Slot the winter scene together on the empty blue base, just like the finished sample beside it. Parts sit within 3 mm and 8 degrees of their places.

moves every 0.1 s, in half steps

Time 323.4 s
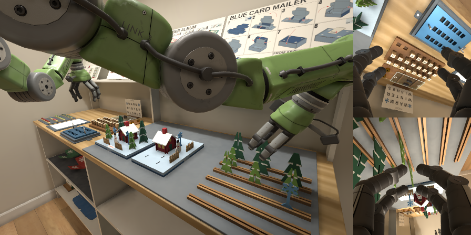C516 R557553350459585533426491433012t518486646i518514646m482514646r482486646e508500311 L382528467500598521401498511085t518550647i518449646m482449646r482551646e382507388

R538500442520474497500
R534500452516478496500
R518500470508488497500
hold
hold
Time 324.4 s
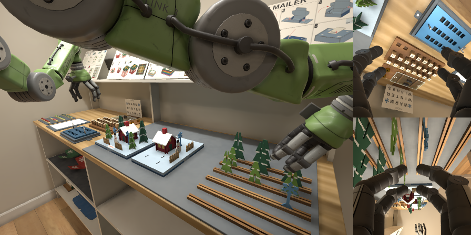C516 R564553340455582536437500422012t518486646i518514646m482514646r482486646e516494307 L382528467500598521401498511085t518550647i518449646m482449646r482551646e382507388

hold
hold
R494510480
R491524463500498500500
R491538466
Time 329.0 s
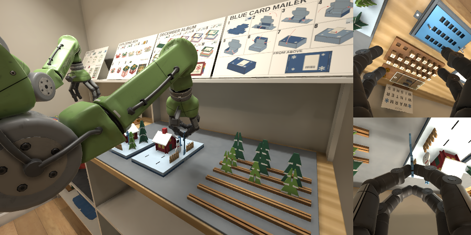C516 R505547382509586550404494528000t518495645i518507646m482504645r482495645e456520294 L381528467500598521401498511085t518550647i518449646m482449646r482551646e382507388

R434502552508536503500
R434508552510536504500
R438522551511536503500
R445538544510534501500
R463546528510528501500
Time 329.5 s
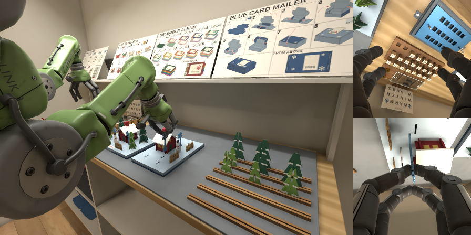C516 R489553396524582551418489556000t518495645i518507646m482504645r482495645e458522291 L381528467500598521401498511085t518550647i518449646m482449646r482551646e382507388

R483546511508520503500
R494534500504512501500
R500516497
hold
Rt500528481i500457465
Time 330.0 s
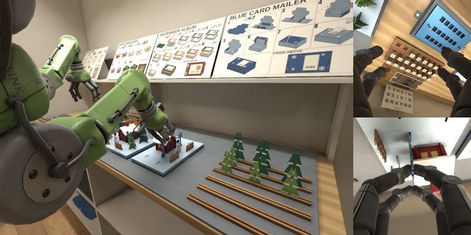C516 R488559397527581552423487562000t518495645i518507646m482504645r482495645e458522290 L381528467500598521401498511085t518550647i518449646m482449646r482551646e382507388

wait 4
R501500496
hold
hold
hold
R500498494510496504500
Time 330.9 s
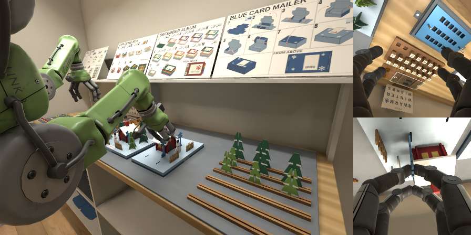C516 R489559396527581552423487562000t518495645i518507646m482504645r482495645e458522289 L381528467500598521401498511085t518550647i518449646m482449646r482551646e382507388

R500496492516492507500
R501498490511494506500
R501500496
R500504497
R501504499
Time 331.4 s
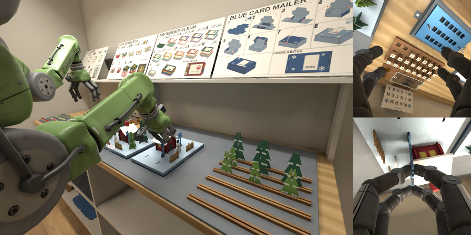C516 R489559396522578558421479558000t518495645i518507646m482504645r482495645e457522285 L381528467500598521401498511085t518550647i518449646m482449646r482551646e382507388

R503504497
R504502493
R507500490
R508500489
R511502489
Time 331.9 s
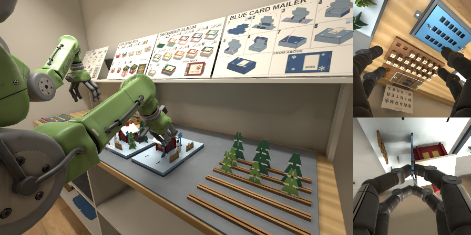C516 R490560395522578559421479558000t518495645i518507646m482504645r482495645e456522284 L381528467500598521401498511085t518550647i518449646m482449646r482551646e382507388

R510504490
hold
R499504499
R494504503
R489502506499500499500
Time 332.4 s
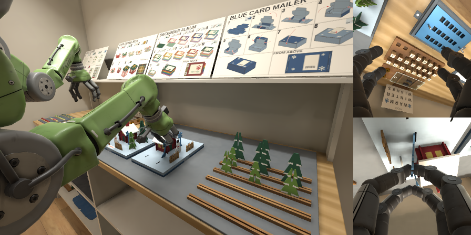C516 R491560394522578559421479558000t518495645i518507646m482504645r482495645e456522284 L381528467500598521401498511085t518550647i518449646m482449646r482551646e382507388

R479502513491500489500
R473502518486500480500
R479504513489500486500
R492506503494500494500t500527482
R499506499
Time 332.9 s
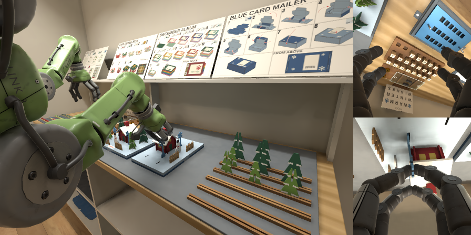C516 R487559397530579553419491559000t518495645i518507646m482504645r482495645e459522288 L381528467500598521401498511085t518550647i518449646m482449646r482551646e382507388

hold
R500504497
R500498497
R501494496501500501500
R510492493510500513500
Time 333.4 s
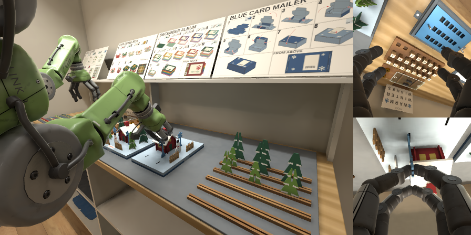C516 R487559397530580553419491559000t518495645i518507646m482504645r482495645e459522289 L381528467500598521401498511085t518550647i518449646m482449646r482551646e382507388

R516492490517502523500
R511496489513502518500
hold
hold
hold
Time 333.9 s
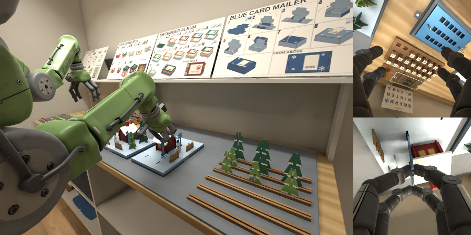C516 R489558396521578559422477558000t518495645i518507646m482504645r482495645e456522285 L381528467500598521401498511085t518550647i518449646m482449646r482551646e382507388

R499504499501500499500
R500506497504502499500
R499506496
R500504494
R503504494
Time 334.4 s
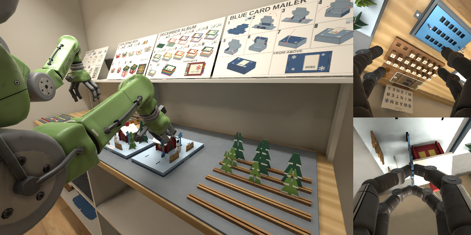C516 R489560396522577560422477558000t518495645i518507646m482504645r482495645e456522284 L381528467500598521401498511085t518550647i518449646m482449646r482551646e382507388

R506502494t501527482i499457464
R507502493
R510504490
R510504490
R508506489
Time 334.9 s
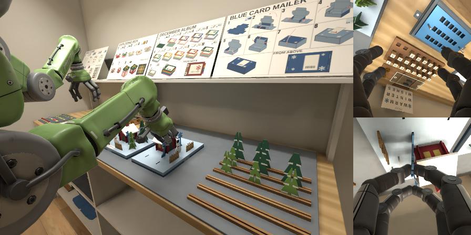C516 R491560394522577560422477558000t519495645i518507646m482504645r482495645e455522283 L381528467500598521401498511085t518550647i518449646m482449646r482551646e382507388

R504504493
R499504499
R493502504
R487502507497500497500
R480502514490500490500
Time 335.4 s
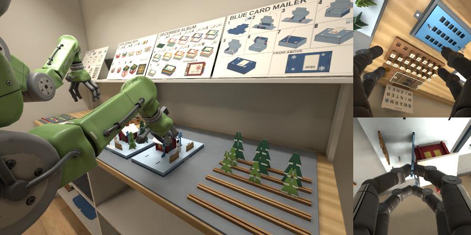C516 R490560395523577560422478558000t519495645i518506645m482504645r482495645e456522284 L382528467500598521401498511085t518550647i518449646m482449646r482551646e382507388

R475502517484500482500
R479504513489500486500
hold
hold
hold
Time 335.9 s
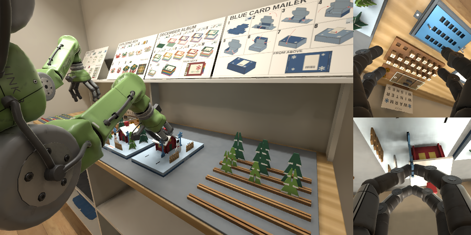C516 R487559398530579554420489559000t518495645i518506646m482504645r482495645e458522288 L381528467500598521401498511085t518550647i518449646m482449646r482551646e382507388

R500502497
R501496496500500503500
R507494493507498510500
R514492491513498518500
R511494491511500514500
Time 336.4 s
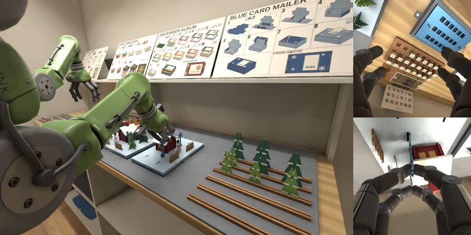C516 R488559397525579556421483559000t519495645i518506646m482504645r482495645e457522286 L382528467500598521401498511085t518550647i518449646m482449646r482551646e382507388

hold
hold
hold
R500500497499496496500
R497502497499494493500
